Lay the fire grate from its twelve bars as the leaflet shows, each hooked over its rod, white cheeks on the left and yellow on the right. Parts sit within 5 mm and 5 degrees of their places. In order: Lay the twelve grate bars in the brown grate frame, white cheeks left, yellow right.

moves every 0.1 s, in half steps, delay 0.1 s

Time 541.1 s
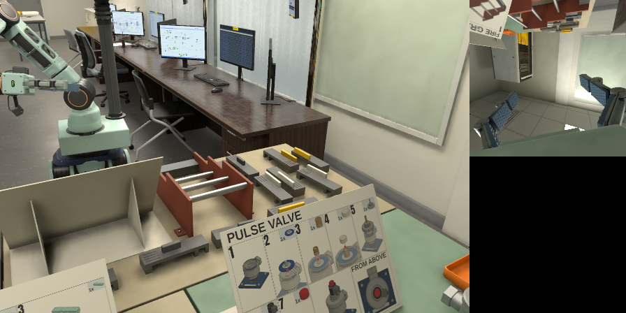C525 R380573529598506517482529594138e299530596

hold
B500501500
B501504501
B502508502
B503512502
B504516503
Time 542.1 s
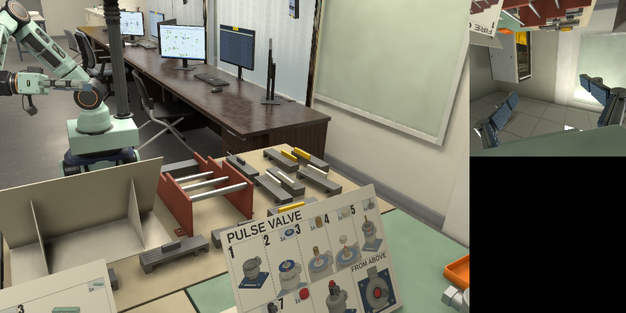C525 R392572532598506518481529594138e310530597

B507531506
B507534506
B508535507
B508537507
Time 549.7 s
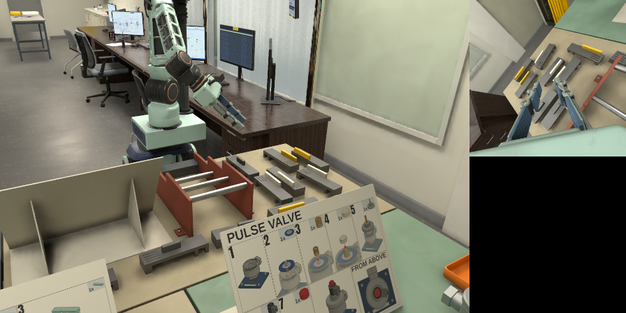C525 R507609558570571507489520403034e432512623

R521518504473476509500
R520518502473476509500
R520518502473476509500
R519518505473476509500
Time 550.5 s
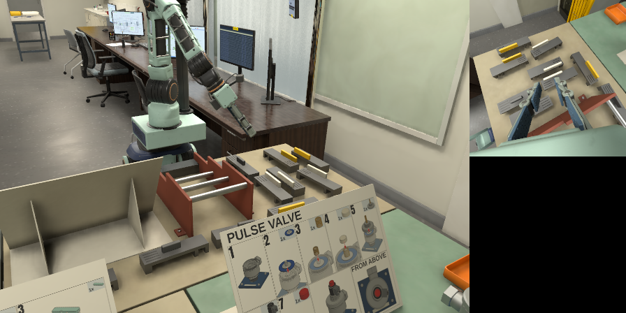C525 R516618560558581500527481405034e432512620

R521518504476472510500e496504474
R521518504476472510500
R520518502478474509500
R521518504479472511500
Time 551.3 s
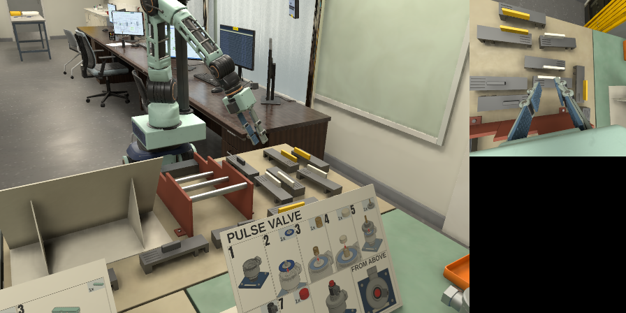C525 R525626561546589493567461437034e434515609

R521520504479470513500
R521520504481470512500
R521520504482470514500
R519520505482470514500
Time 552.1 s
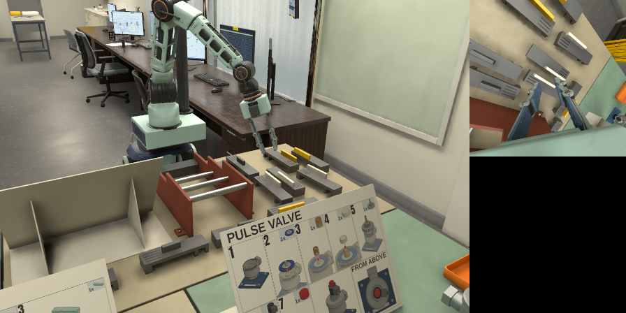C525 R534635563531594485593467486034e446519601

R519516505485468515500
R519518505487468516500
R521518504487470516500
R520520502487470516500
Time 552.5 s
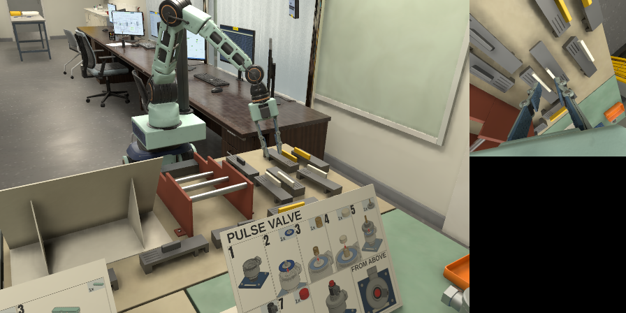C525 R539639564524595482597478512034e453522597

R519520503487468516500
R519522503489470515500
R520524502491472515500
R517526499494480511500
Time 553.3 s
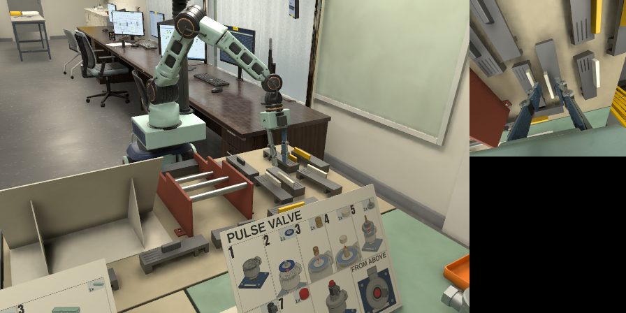C525 R546649564513596476589500547034e465530591

hold
R501518493
R505536487499502503500
R507548484
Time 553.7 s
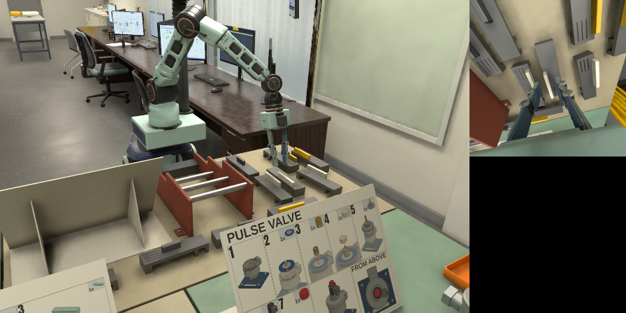C525 R546650563513596476588500547034e466530591

R505546487
R503532490
R502518495
R502506499
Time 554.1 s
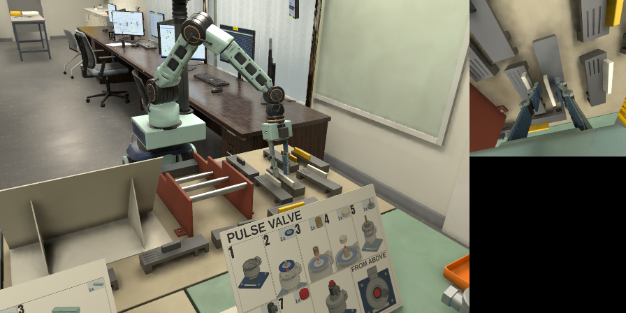C525 R547659560512596475589501546034e471536587

hold
hold
R500482500
R500460500
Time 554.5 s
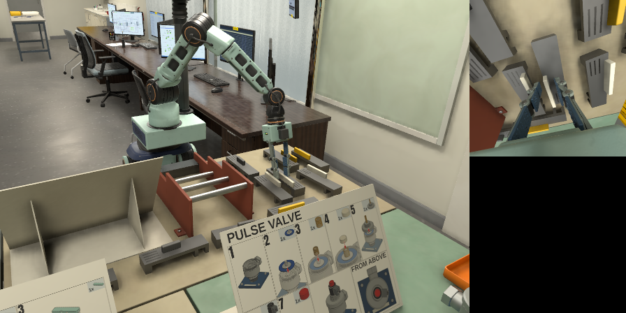C525 R547660560512596475589501546034e472536587

R497432503
R496412506
R494406511
R492410516
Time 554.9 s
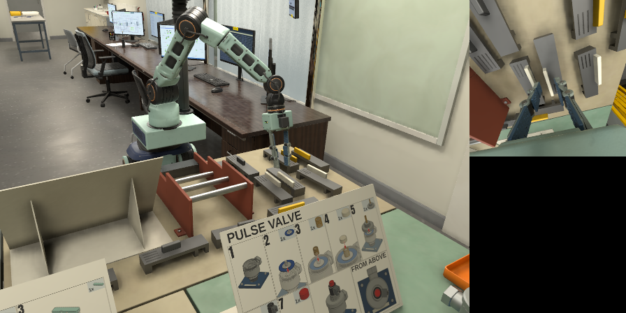C525 R547646561512596475589501546034e465530591

R489432520
R489456520
R493492516
R497526508
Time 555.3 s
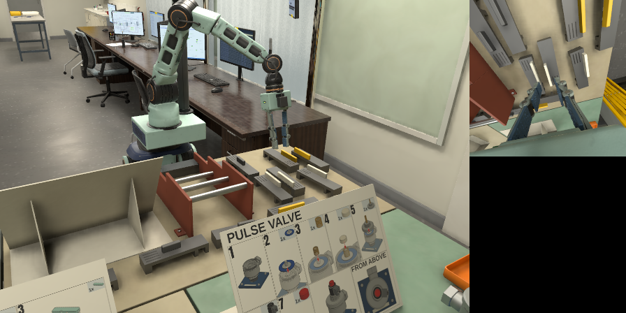C525 R545631565512596475589500546034e458524597

R501556497
R505570491
R507560491500498500500
R505542491
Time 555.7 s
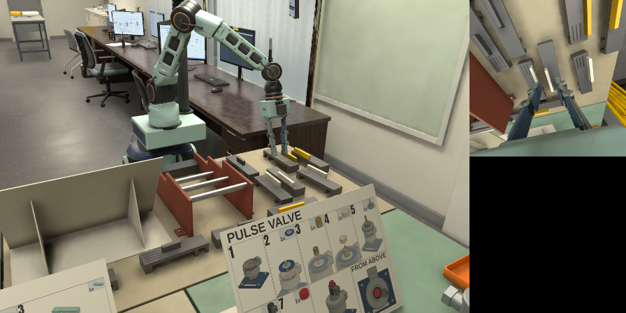C525 R545641565512596475589501546034e462527594

R502520495
hold
hold
hold
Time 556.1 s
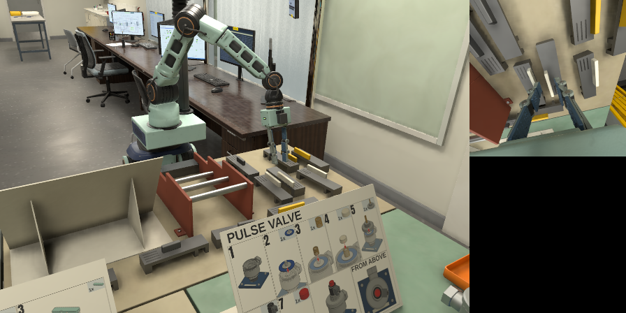C525 R545646564512596475589501547034e465529592

hold
R502522495
R505542487
R508556484
R508556484500502500500
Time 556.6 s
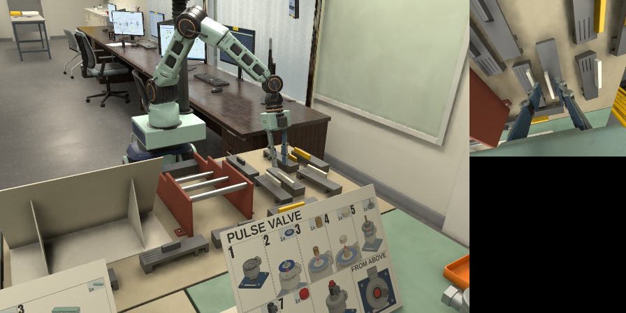C525 R546651563512596475588501547034e467531590

R505540491
R504522494
R501506497
hold
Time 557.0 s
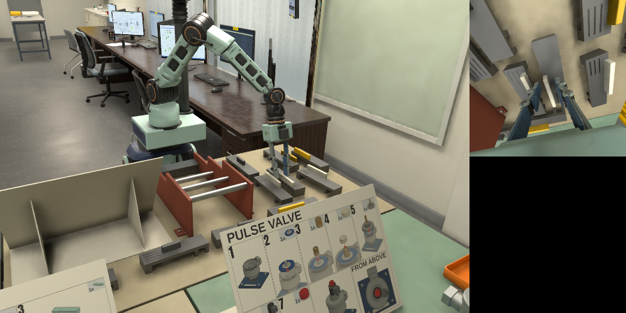C525 R547660560511596475589501546034e472536587

hold
R500500500
R500500500500500500466
hold
hold
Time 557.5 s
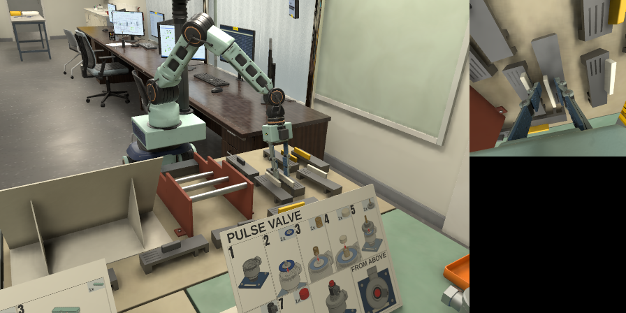C525 R547660560512596475589501546032e472536587

hold
hold
hold
R500498500
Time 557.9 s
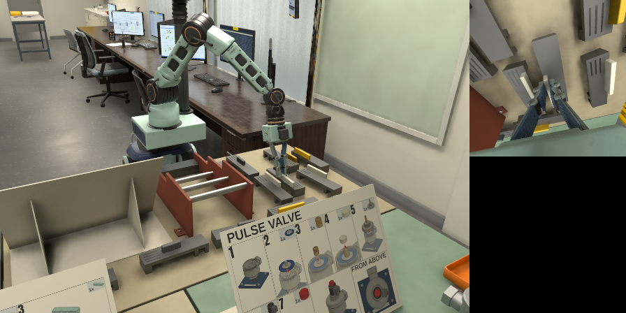C525 R547660560512596475589501546009e472536587

R501480502500502500500
R500458506500506500500
R503430512499518498500
R501418519498528496500
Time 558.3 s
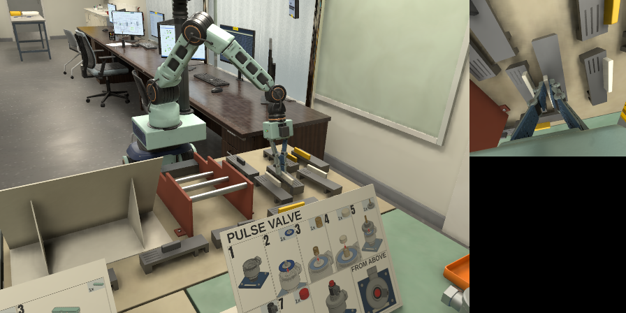C525 R547658560509596475590503544010e471535588

R496418523498534496500
R491432519498536496500
R483450516498536496500
R476460514499536498500
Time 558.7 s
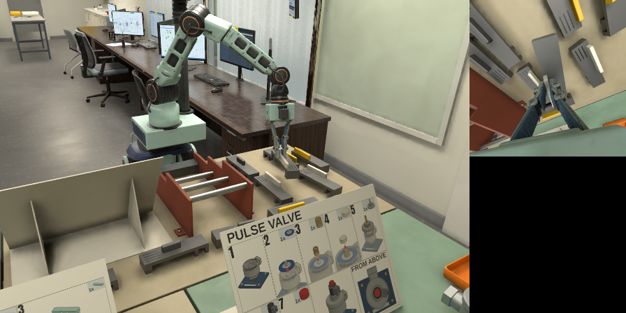C525 R545642565503596472599502517010e468529595

R470466512499536498500
R467470509498536496500
R462476507498536496500
R460476508499536498500
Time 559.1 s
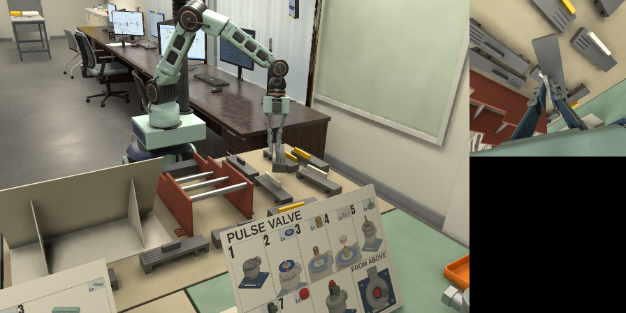C525 R539636567496596472599501488010e466526600

R460478508499536498500
R460480508499536498500
R458480509499536498500
R460480508497536499500
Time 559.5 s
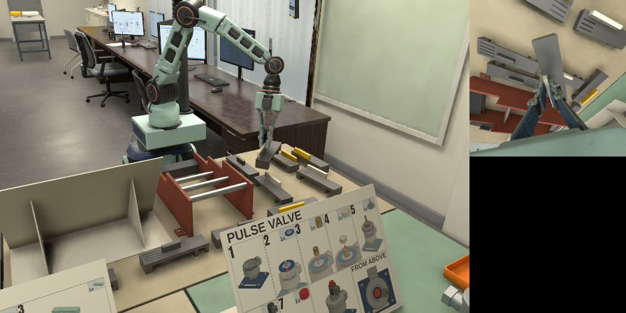C525 R530634569489596475592501461010e463523604

R462480507497534499500
R461480511499534498500
R460480508499536498500
R462480507497536499500
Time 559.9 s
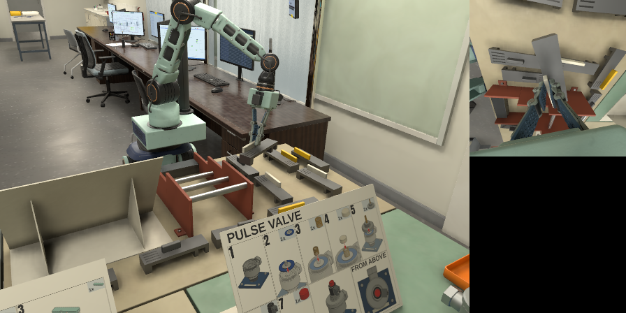C525 R522631571483596478578500437010e460521607

R461482505498536501500
R459482506497536499500
R456484503497536499500
R458484502497534499500
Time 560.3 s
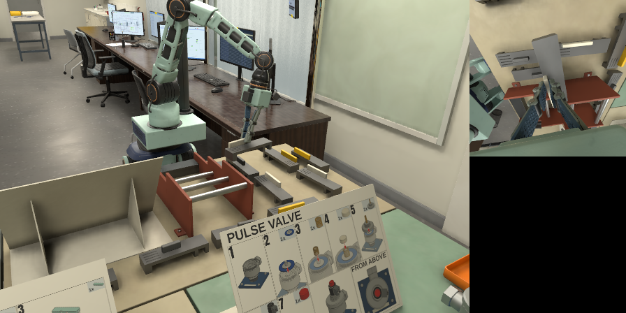C525 R513629572478596483557499418010e456519609

R457484500498536501500
R457486500498536501500
R455488501498536501500
R457488500497536499500
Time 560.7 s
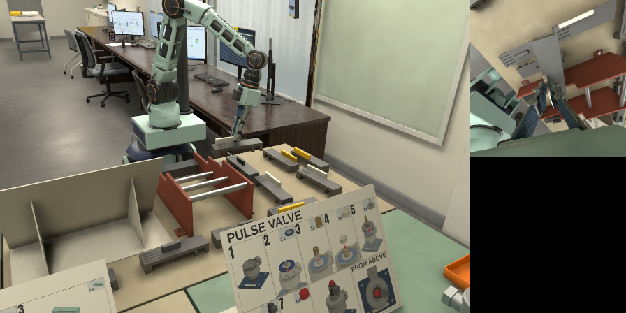C525 R503627572474596490532499405010e452517611

R456486499497536499500
R457488500498534501500
R459490500498536501500
R458492498498536501500
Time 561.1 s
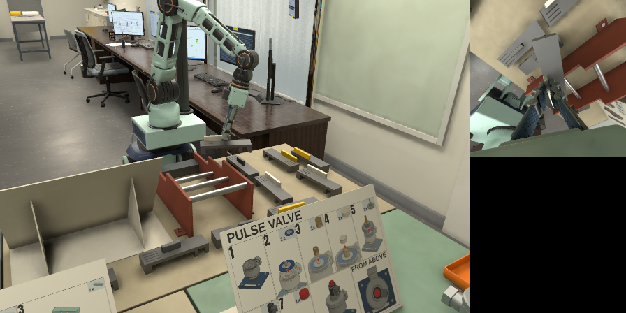C525 R494626572472596497505499400010e448515614

R456490499498536501500
R455490497498536501500
R455492495497536503500
R456492494497534503500
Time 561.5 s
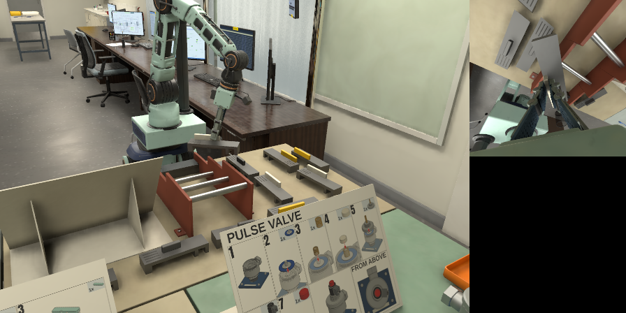C525 R484626571473596505476498403010e444514616

R456492492499534503500
R455492490498536501500
R455494490498536501500
R459494491497534503500
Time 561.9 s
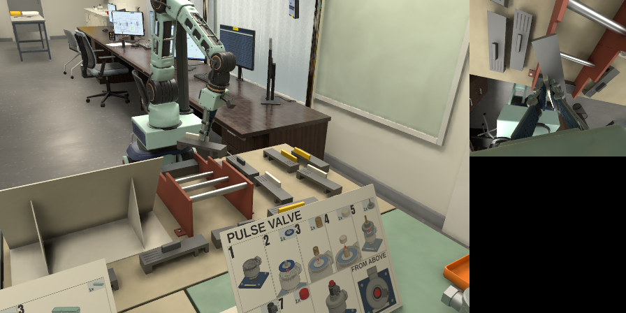C525 R474626569475596512451498413010e440514617

R465498495497536503500
R473504498499536503500
R484512504499534503500
R497520508499534503500
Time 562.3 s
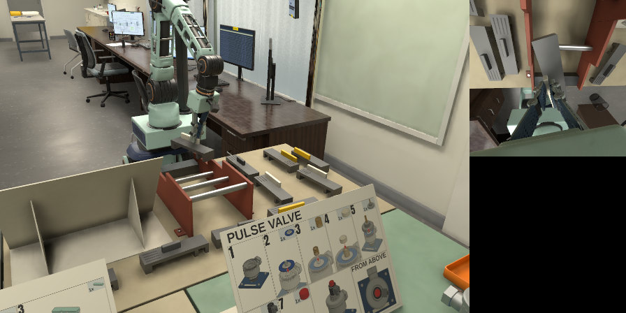C525 R467628569478596518429497430010e439513617

R509530518498534501500
R520538522498530501500
R521536519499520503500
R516526513501510502500
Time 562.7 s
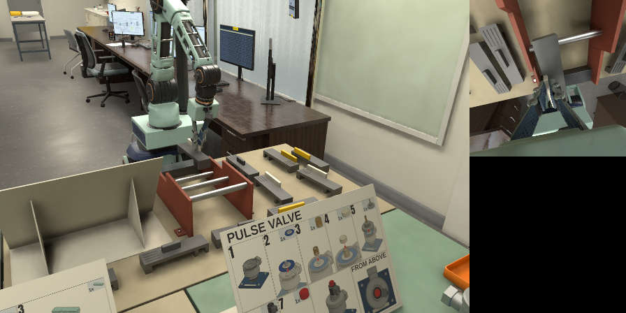C525 R469638573483596522414496449010e440514614

R509508505
hold
R500492500
hold
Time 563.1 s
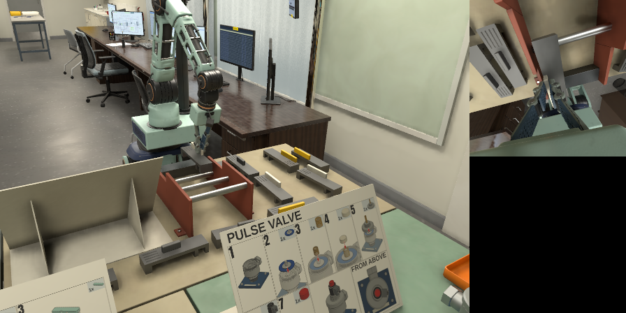C525 R471641574484596522413497452010e442515611

R500494500501500502500
R506504504
R510514509503500503500
R513522510
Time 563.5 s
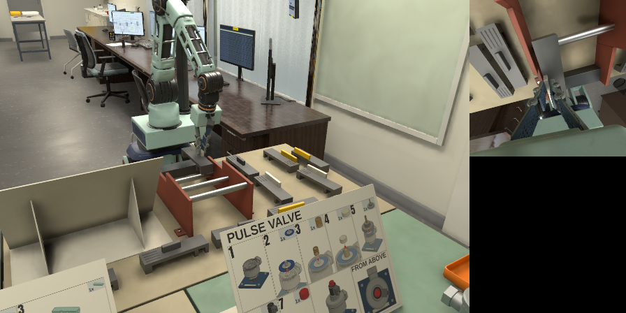C525 R472643574484596523413497452010e443515610

R509522507
R505516502
R503510501
R503502501
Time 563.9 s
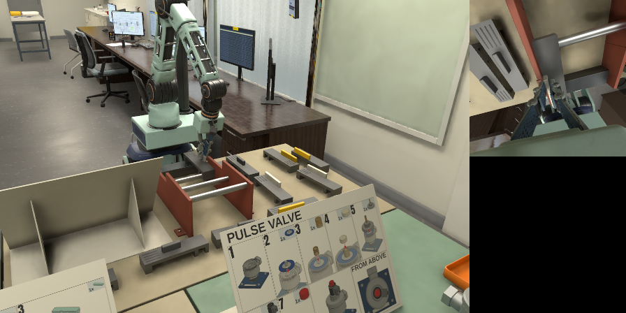C525 R473648575483596524413497451010e446517606

hold
hold
hold
R501510502500500500524
hold
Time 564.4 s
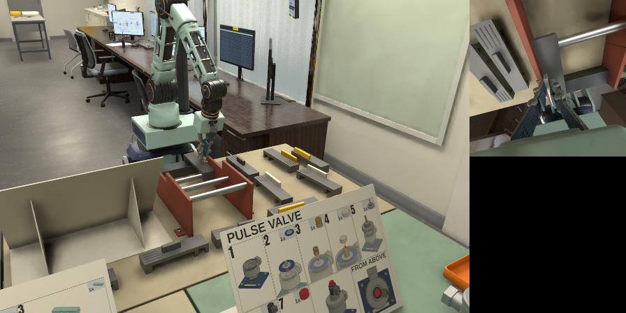C525 R473648575483596524413496451010e447517605

hold
hold
hold
hold
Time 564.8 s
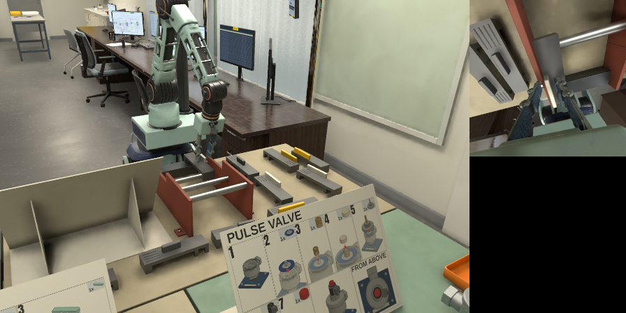C525 R474650576483595524413496451034e447518605

R500496500
R503478501501498497500
R505462502500492496500
R512458508500482494500
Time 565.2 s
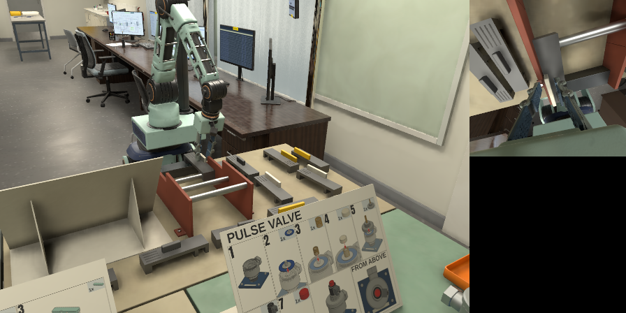C525 R474648576483596524413497451034e446517606

R521460513501472491500
R528470515501466491500
R528482515501464491500
R530492516502464488500
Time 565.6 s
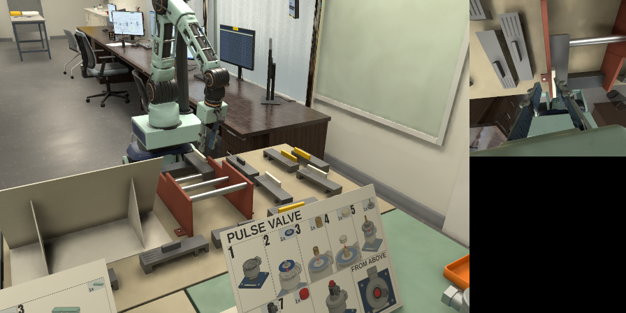C525 R478639578485597521424502435034e443515613

R530494516500464489500
R530498516500464489500
R533500517501464491500
R535502516499464492500
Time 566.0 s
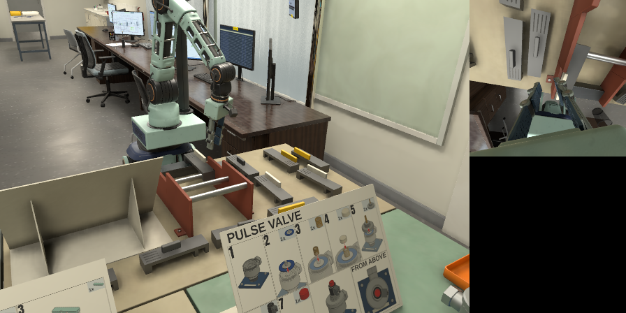C525 R485638581487598517445508417034e442514615

R535502516498464490500
R533502517498464490500
R533504517499464492500
R535504518499464492500
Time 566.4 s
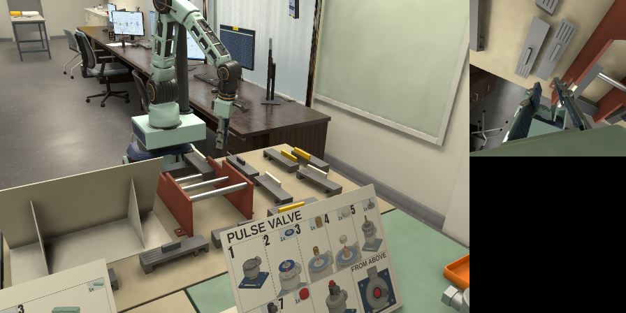C525 R492639585490599513471509405034e443514616

R535502516499464492500
R535502516497462493500
R535504516497462493500
R532504515497464493500
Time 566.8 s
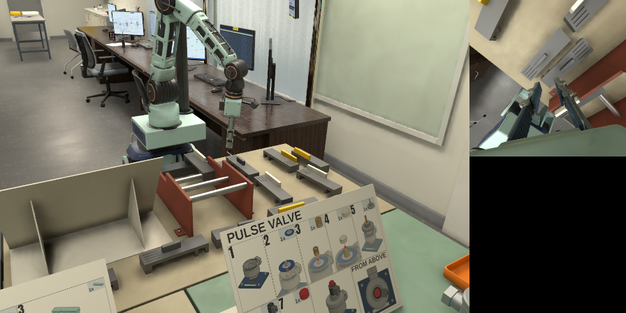C525 R500639588492599509500509400034e445515616

R532502515497464493500
R533502517498464494500
R533504517496464495500
R533504517496464495500
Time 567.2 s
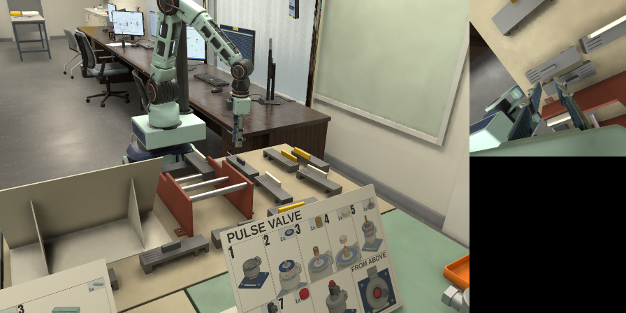C525 R506640591495600506524507403034e447515615

R533502517496462495500
R535504516496464495500
R535504516496464495500
R533504517496462495500
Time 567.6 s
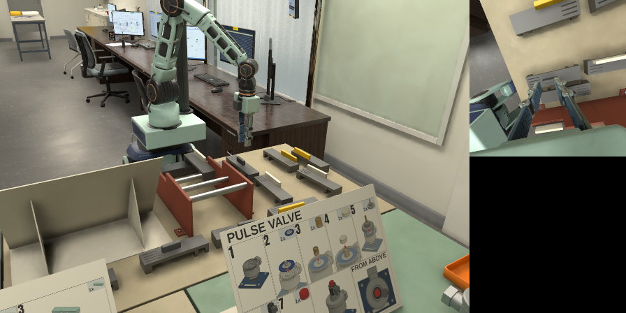C525 R514641595497600501553502416034e450516615

R533504517495464498500
R535502516495464498500
R533502517494464496500
R533504517494462496500
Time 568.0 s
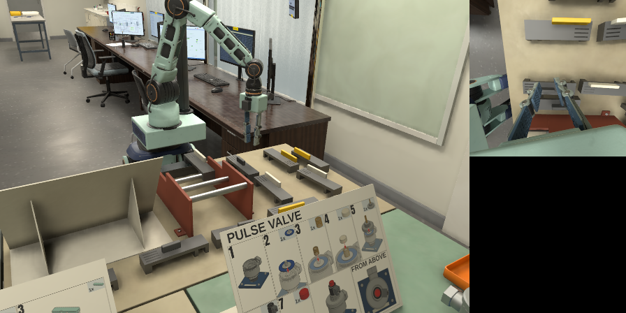C525 R522642599499600497575498434034e454517613

R533504517495462498500
R535504516493464499500
R533504517493464499500
R533504517494464500500
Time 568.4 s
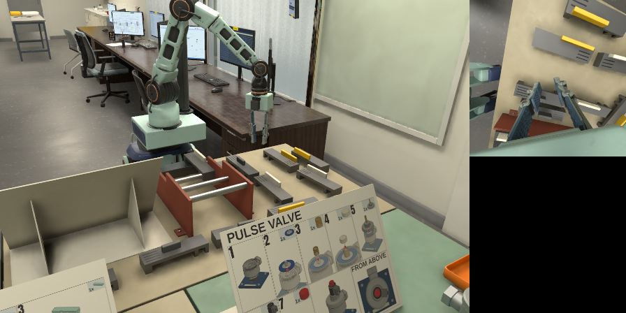C525 R529643602502600492591495458034e458519612

R532504515494464500500
R535504516493462499500
R533504517493464499500
R533506517492464501500
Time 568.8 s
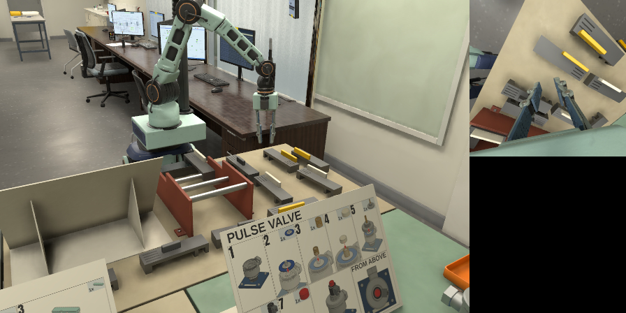C525 R536644605504599489598494482034e463521611

R535506516492464501500
R535504516492462501500
R533502517492464501500
R531504518492464501500
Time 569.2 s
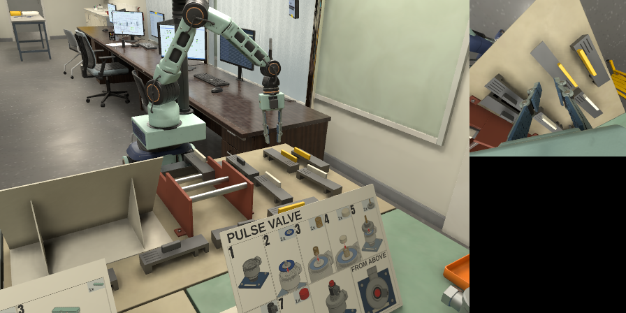C525 R545645609507599484599495514034e469524610

R533506517492464501500
R532508515490466502500
R529512512493470503500
R522520506494478502500
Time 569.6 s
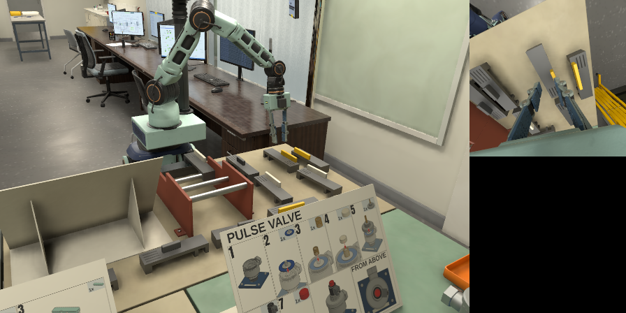C525 R552646612510598480591499540034e474527610

R515522500496486502500
R509514501
R504504498499498498500
R500500500
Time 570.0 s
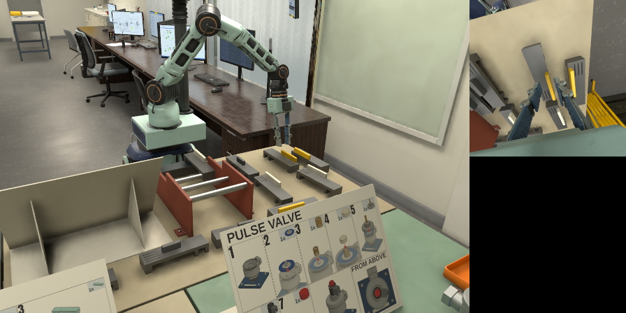C525 R555650613510597479586502551034e479530609

hold
R500502500
R502516495
R507530491
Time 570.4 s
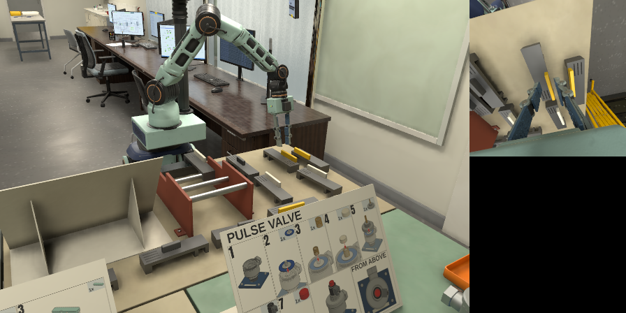C525 R555650613511597479586501551034e479530610

R509540490500502500500
R508540493
R504528494
R502516495
